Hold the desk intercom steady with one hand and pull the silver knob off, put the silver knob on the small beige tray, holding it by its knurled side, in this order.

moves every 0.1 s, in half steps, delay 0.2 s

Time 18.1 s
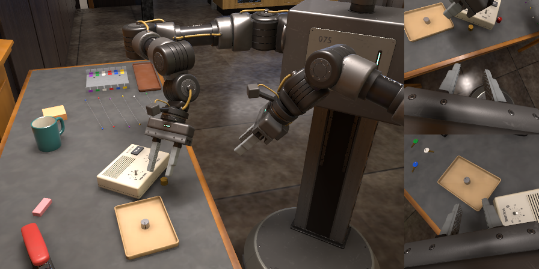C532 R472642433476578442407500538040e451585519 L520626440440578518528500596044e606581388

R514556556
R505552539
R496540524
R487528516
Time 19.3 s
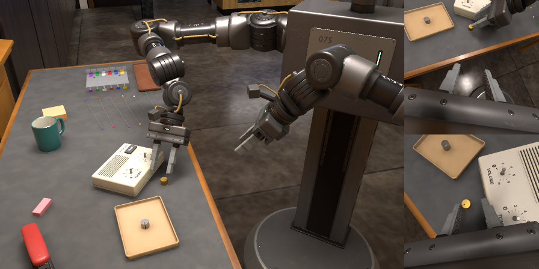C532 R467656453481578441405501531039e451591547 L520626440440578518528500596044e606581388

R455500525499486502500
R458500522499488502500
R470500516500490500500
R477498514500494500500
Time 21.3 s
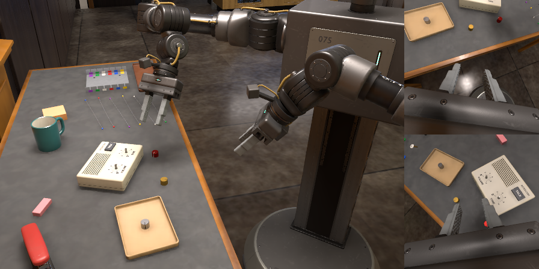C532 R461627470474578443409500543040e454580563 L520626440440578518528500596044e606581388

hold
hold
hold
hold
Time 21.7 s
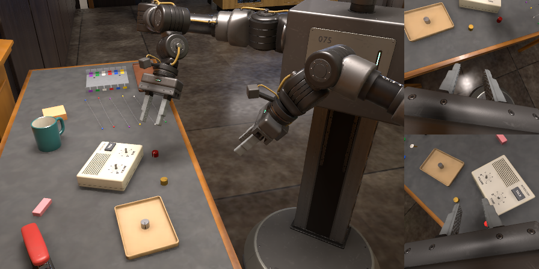C532 R461627470474578443409500542040e454580563 L520626440440578518528500596044e606581388

hold
hold
hold
hold
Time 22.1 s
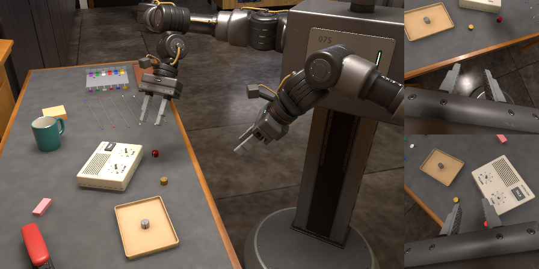C532 R461627470474578443409500542040e454580563 L520626440440578518528500596044e606581388

done
